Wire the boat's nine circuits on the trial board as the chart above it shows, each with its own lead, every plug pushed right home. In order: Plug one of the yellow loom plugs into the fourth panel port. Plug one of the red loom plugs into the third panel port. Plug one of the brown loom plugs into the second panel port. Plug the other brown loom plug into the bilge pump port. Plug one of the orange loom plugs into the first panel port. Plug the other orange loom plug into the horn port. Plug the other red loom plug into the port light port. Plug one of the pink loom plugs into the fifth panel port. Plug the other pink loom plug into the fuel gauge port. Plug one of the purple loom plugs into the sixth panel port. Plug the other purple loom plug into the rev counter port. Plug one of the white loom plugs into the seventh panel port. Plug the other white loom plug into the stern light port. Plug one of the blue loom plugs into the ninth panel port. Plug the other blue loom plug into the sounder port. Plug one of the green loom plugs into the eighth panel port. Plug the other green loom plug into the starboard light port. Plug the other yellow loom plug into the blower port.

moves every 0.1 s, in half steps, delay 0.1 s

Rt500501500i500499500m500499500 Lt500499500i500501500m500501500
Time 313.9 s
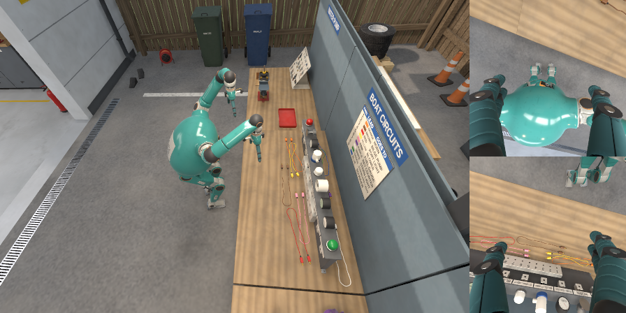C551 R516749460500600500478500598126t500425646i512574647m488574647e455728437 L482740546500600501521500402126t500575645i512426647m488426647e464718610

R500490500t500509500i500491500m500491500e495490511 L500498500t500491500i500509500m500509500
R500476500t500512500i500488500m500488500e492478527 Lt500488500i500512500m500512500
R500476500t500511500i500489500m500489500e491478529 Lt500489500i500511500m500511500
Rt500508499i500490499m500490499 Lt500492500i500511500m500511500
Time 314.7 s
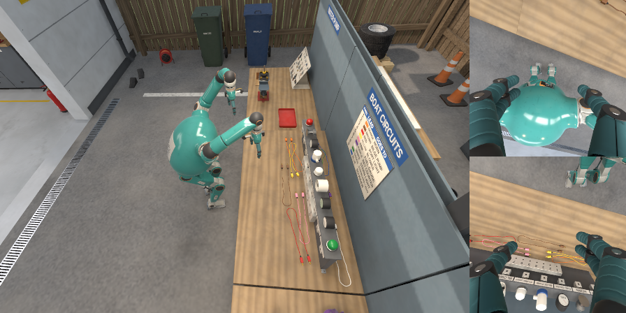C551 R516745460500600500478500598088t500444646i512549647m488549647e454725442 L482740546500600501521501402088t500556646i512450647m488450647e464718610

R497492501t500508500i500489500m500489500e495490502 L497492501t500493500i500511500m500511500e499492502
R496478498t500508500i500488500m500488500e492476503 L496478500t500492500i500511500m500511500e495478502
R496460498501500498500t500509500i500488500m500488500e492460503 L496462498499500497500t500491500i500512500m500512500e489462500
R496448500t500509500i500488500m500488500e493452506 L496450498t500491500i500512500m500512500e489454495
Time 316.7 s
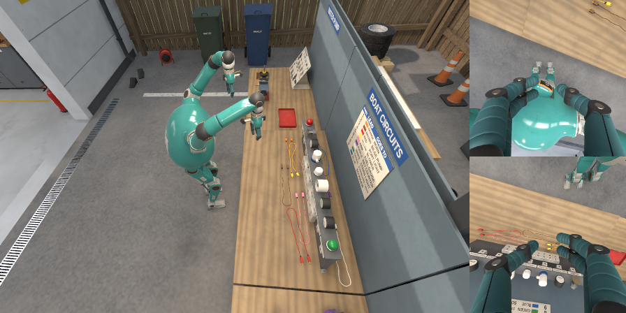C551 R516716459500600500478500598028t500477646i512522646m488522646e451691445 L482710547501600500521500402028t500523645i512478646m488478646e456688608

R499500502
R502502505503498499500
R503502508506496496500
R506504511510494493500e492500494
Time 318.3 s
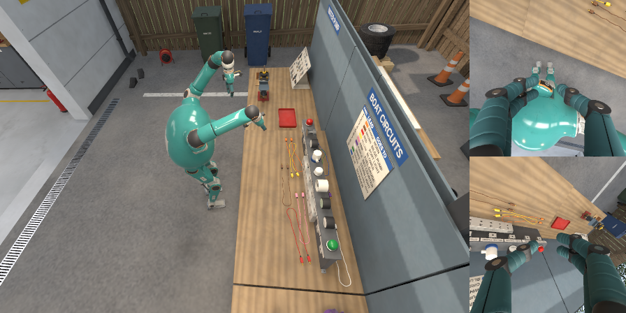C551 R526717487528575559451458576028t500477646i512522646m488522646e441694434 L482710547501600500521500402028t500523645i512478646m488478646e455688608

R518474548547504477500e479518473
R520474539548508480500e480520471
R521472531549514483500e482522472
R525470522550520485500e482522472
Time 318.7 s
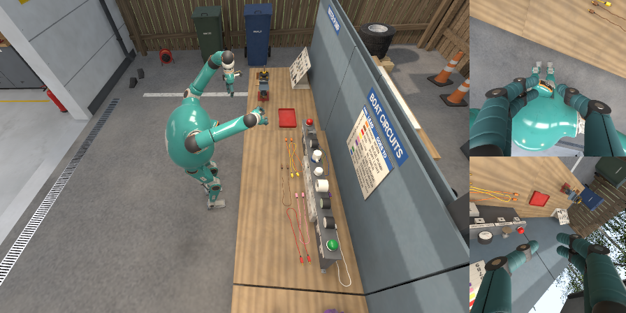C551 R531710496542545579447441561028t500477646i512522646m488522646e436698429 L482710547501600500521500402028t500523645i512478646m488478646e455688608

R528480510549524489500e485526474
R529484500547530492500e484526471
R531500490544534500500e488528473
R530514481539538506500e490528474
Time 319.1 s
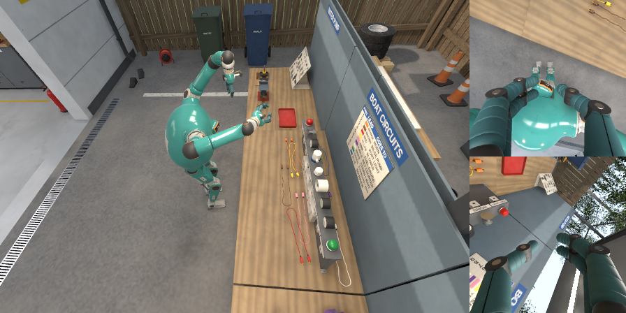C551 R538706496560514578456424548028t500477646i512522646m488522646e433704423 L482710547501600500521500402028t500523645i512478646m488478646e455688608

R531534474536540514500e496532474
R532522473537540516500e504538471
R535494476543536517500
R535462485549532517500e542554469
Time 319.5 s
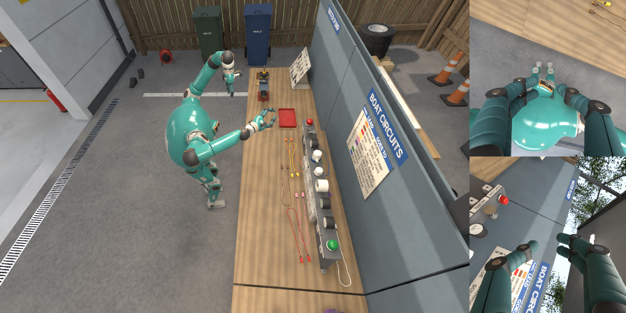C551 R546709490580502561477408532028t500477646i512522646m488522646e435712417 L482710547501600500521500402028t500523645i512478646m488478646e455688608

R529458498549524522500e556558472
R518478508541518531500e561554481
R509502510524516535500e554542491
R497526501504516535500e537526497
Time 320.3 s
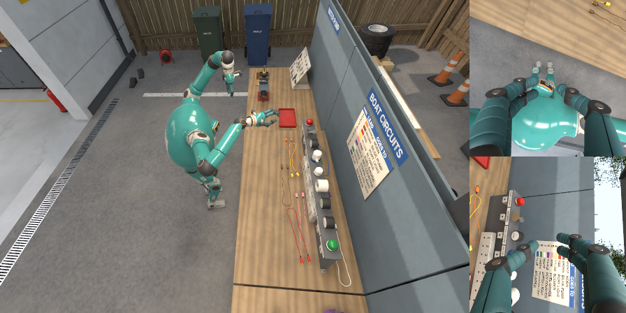C551 R545719489585536538535407510028t500477646i512522646m488522646e452725413 L482710547501600500521500402028t500523645i512478646m488478646e455688608

R446572494473500545500
R446568483457490538500e517502505
R454558475448478529500e515498505
R460546471446472524500e514498504
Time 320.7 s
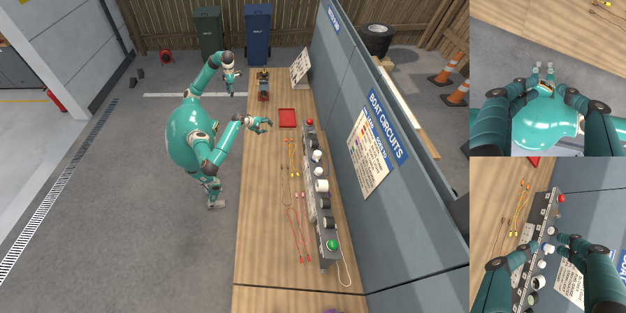C551 R534734486569567528556426537028t500477646i512522646m488522646e454725414 L482710547501600500521500402028t500523645i512478646m488478646e455688608

R464540469449470521500
R465534471453468521500
R464526473458466521500
R464522473462466521500
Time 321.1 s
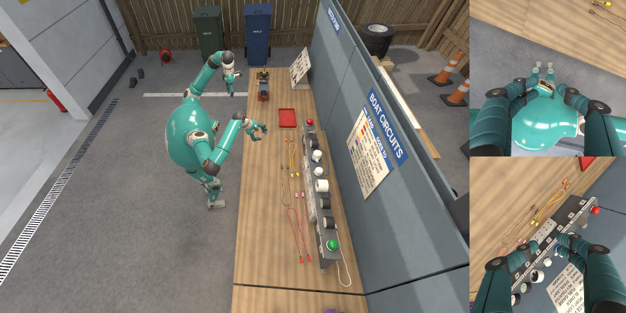C551 R525743480552584516552454572028t500477646i512522646m488522646e457725415 L482710547501600500521500402028t500523645i512478646m488478646e455688608

R463518475466468518500
R464514477470470517500e505496504
R468512479474470519500e505494504
R471510481477472518500e506496505
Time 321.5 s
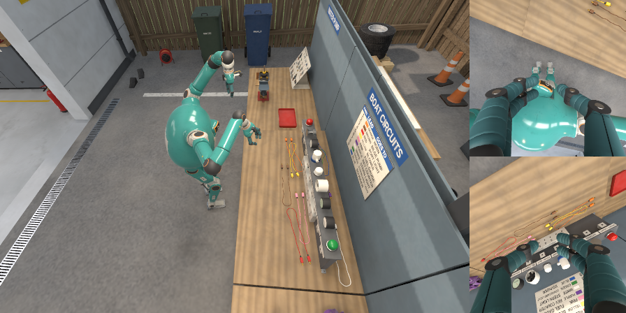C551 R517746474537592507536478591028t500477646i512522646m488522646e457725415 L482710547501600500521500402028t500523645i512478646m488478646e455688608

R474506484480474515500e507498503
R476504485483476514500e507500503
R478502486485480513500e504498502
R483504488489484510500e504500502
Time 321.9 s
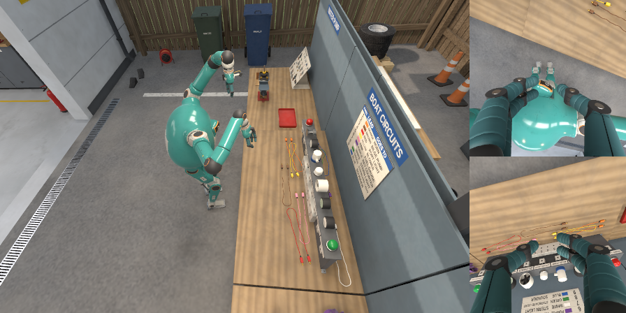C551 R511748471527596500521494598028t500477646i512522646m488522646e458724416 L482710547501600500521500402028t500523645i512478646m488478646e455688608

R488500492490488507500e504498502
R490502493492492508500e504498502
R494500495496494505500
hold
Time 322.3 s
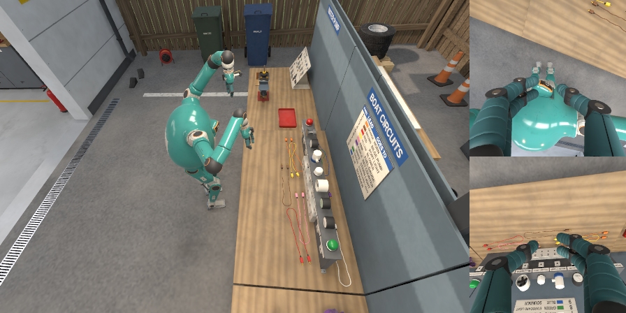C551 R509748469522597497513500599028t500477646i512522646m488522646e459724416 L482710547501600500521500402028t500523645i512478646m488478646e455688608

hold
L499498497497500501500
L494486484480502506500
L490474469458504512500
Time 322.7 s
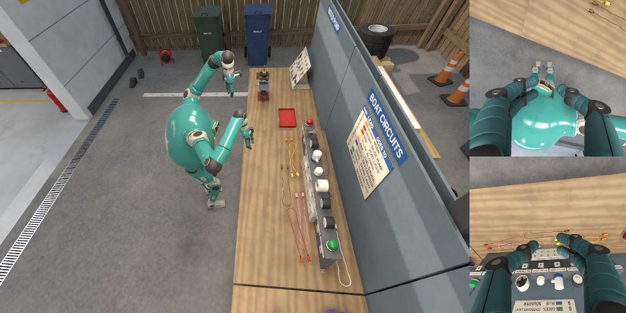C551 R509748469522597497513500599028t500477646i512522646m488522646e459724416 L481709545499600494521494402028t500523645i512478646m488478646e456688608

L485466460440504517500
L483458455430502519500
L486448457425500521500
L490438463424498523500
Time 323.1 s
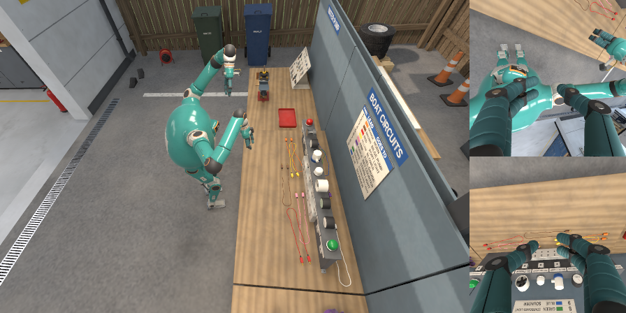C551 R509748469523597497513500599028t500477646i512522646m488522646e459724416 L478700534486584448523452416028t500523645i512478646m488478646e460695620

L497424477424492523500
L503414488426486524500
L512406503427482527500
L523402517428478529500
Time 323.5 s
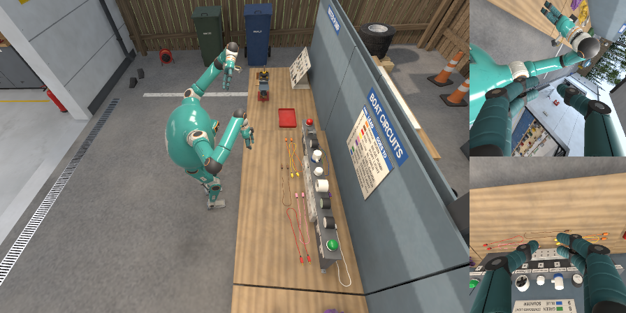C551 R509748469523597497513500599028t500477646i512522646m488522646e459724416 L479680530482541411540420455028t500523645i512478646m488478646e463706633

L536404531432474531500
L547410547435470532500e485542563
L559418564439466534500e475538566
L567428576443464536500e468530562
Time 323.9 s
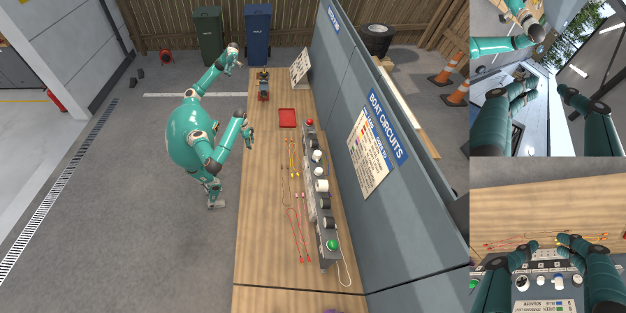C551 R509748469523597497513500599028t500477646i512522646m488522646e459724416 L489659540500492400563423507028t500523645i512478646m488478646e460715647

L573444587445462539500
L576460595449460541500
L577482602455458541500
L573500602462460540500
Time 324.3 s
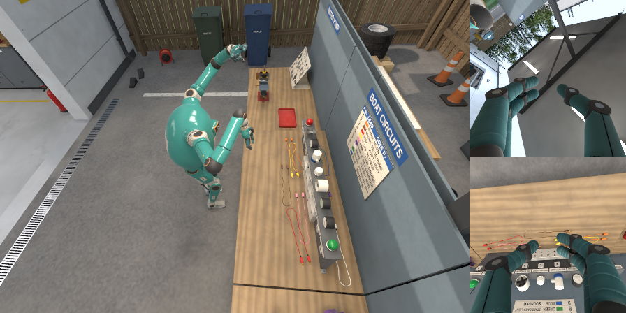C551 R509748469523597497513500599028t500477646i512522646m488522646e459724416 L506650561536462415573455551028t500523645i512478646m488478646e448716659

L569514601466462542500
L566524602470464543500
L557540602474464543500e404452514
L549556601476464544500e409458508
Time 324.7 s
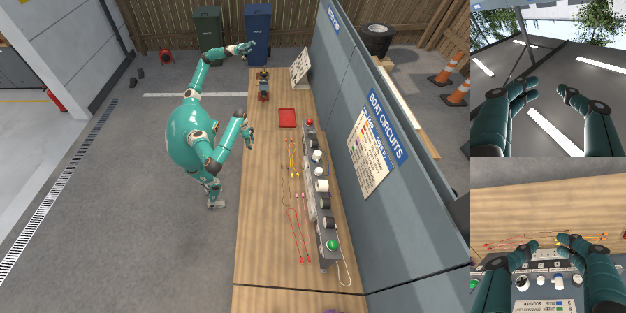C551 R509748469522597497513500599028t500477646i512522646m488522646e459724416 L520655583568461438564491576028t500523645i512478646m488478646e428708665

L540572597482464547500e419464501
L532584595486466546500e430474500
L525592592485468548500e442486503
L518596587487468549500e462500507
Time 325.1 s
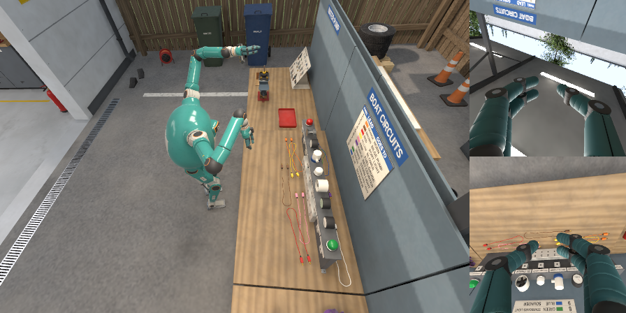C551 R509748469523597497513500599028t500477646i512522646m488522646e459724416 L528672605591481463540520589028t500523645i512478646m488478646e413703666

L508602580491470551500e476518515
L494604574492472551500e486532522
L477610566494474552500e489542526
L462608562495478550500e483540523
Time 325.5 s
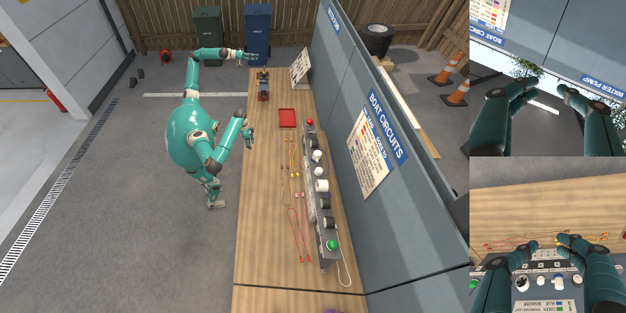C551 R509748469523597497513500599028t500477646i512522646m488522646e459724416 L526695622598515484510535593028t500523645i512478646m488478646e408710670

L455608557497478551500
L452604553498480549500
L445606550499480552500
L437602549501482553500
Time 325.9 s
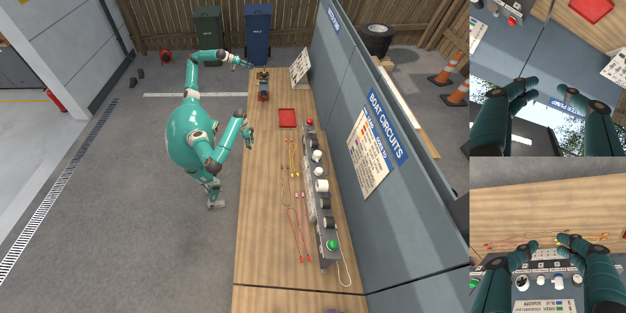C551 R509748469523597497513500599028t500477646i512522646m488522646e459724416 L515720635587550498482536591028t500523645i512478646m488478646e404716673

L426592544501484553500
L413588538502486554500
L404580529502488554500
L398576527502488554500
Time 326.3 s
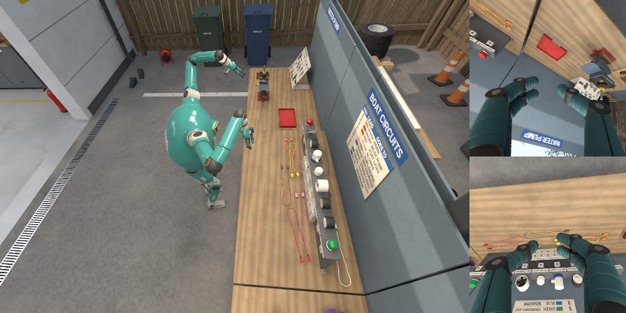C551 R509748469522597497513500599028t500477646i512522646m488522646e459724416 L496740643562579506460524589028t500523645i512478646m488478646e399720675

L399572525502490554500
L404568525503490552500
L419560521502492545500
L434550516502492536500
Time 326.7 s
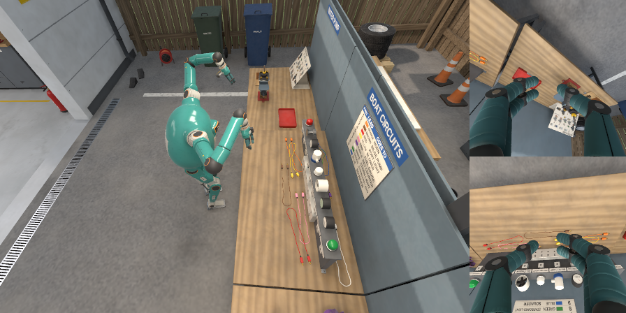C551 R509748469522597497513500599028t500477646i512522646m488522646e459724416 L475755648529595511449506586028t500523645i512478646m488478646e395724676

L458532510503494523500
L485512504502498510500
hold
hold
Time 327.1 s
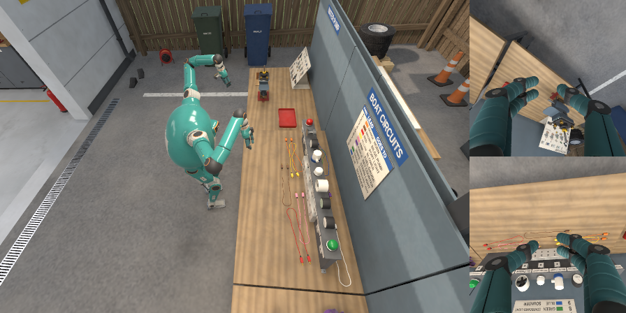C551 R509748469522597497513500599028t500477646i512522646m488522646e459724416 L469759650519597512446500584028t500523645i512478646m488478646e395725677

hold
L500500500
B504497497
B512492490
B521484480
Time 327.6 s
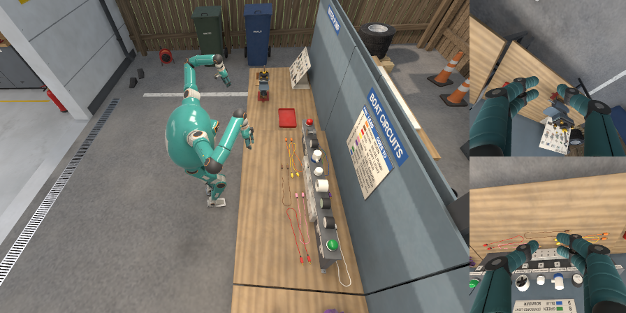C551 R509747468523597497514500599028t500477646i512522646m488522646e460724414 L470759649519597512447500585028t500523645i512478646m488478646e399725676

B530477472
B538471466
B543468462
B545466459
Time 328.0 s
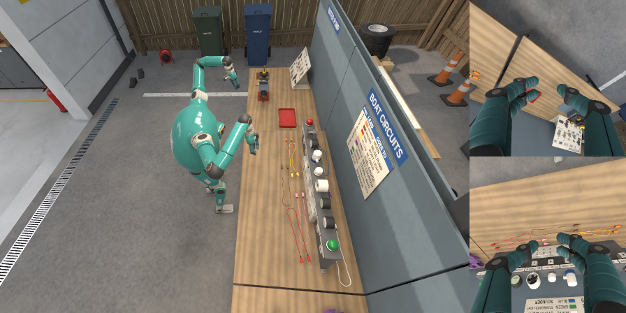C551 R519748452522597495522500597028t500477646i512522646m488522646e464724401 L496759635520597511455500589028t500523645i512478646m488478646e429725667

B547464457
B545465458
B541468462
B537472466
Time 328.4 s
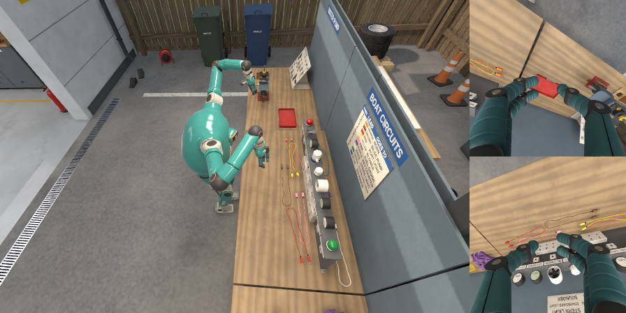C551 R529748427521597492535500594028t500477646i512522646m488522646e469724384 L530759612521597508466499594028t500523645i512478646m488478646e467725653

B530478473
R496498505 B521484481
B512491489
hold
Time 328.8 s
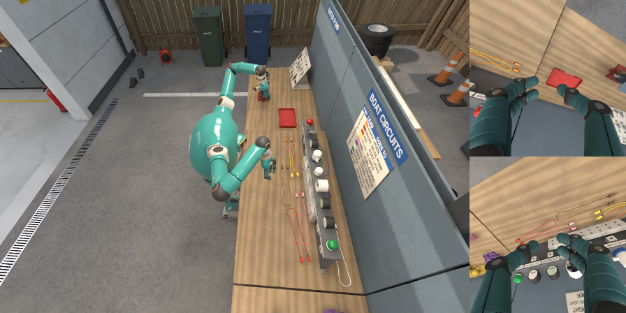C551 R534748411520597491541500591028t500477646i512522646m488522646e470724375 L548759596521597507473499596028t500523645i512478646m488478646e485725643

hold
hold
hold
hold
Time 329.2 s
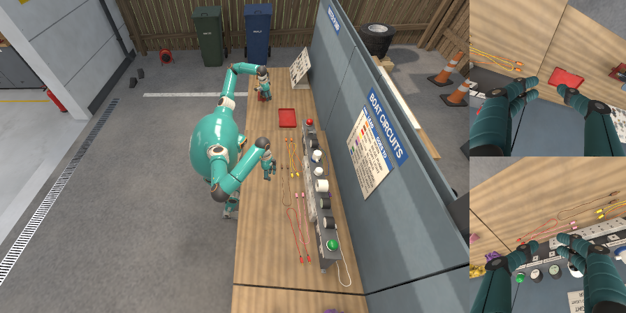C551 R533748412521597491542500591028t500477646i512522646m488522646e470724376 L548759596522597506473500596028t500523645i512478646m488478646e485725644

hold
hold
hold
R517520521500510500500
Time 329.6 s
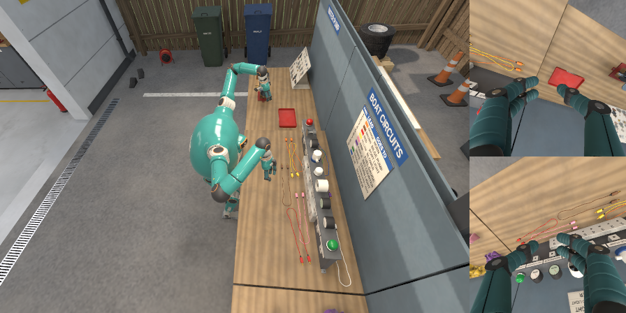C551 R533748412521597491542500591028t500477646i512522646m488522646e470724376 L548759596522597506473500596028t500523645i512478646m488478646e485725644

R536542542501520498500
R551564558501528498500
R558578567501532498500
R562586573503534499500
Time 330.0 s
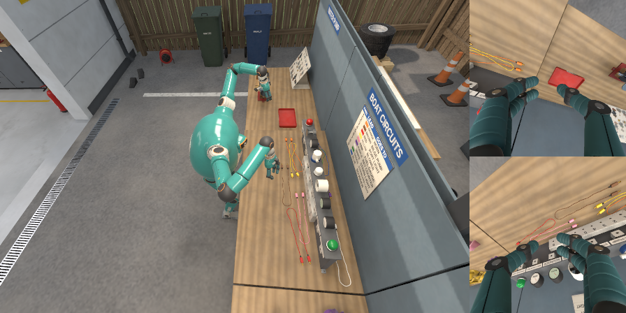C551 R542758421519597488556500583028t500477646i512522646m488522646e486726378 L548759596522597506473500596028t500523645i512478646m488478646e485725643

R561588575503534497500
R563588574503534497500
R562588573502534496500e598528550
R563588576501536498500
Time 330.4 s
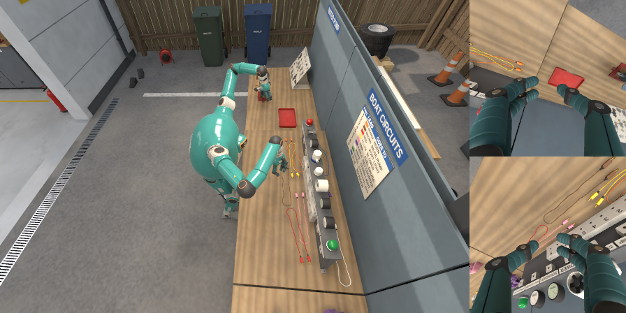C551 R555778437516598484575498566028t500477646i512522646m488522646e508733387 L548759596522597506473500596028t500523645i512478646m488478646e485725643

R563586574502534496500
R563588574503534497500
R562588573503536497500
R563588574503536497500
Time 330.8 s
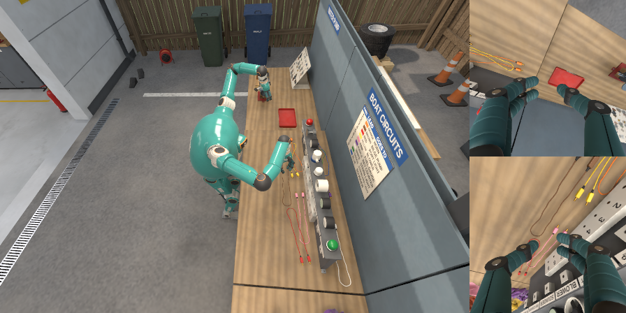C551 R569797453511598481590498544028t500477646i512522646m488522646e527743403 L548759596522597506473500596028t500523645i512478646m488478646e485725643

R565588575502534496500
R563588574501534498500
R559586570503532499500
R551580558503528497500
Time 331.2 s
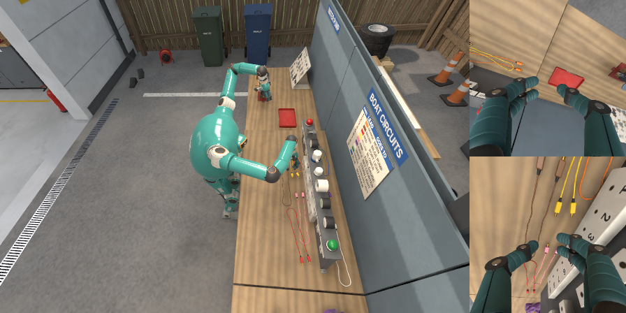C551 R582816470507598479598497519028t500477646i512522646m488522646e538755423 L548759596522597506473500596028t500523645i512478646m488478646e485725643

R540572544502522496500e519538565
R522562525501514498500
R511548509501508498500
R504526500
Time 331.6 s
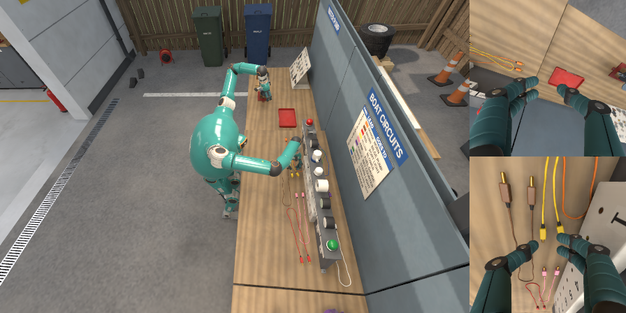C551 R588831478504598479600497504028t500477646i512522646m488522646e541763433 L548759596522597506473500596028t500523645i512478646m488478646e485725643

hold
hold
hold
hold
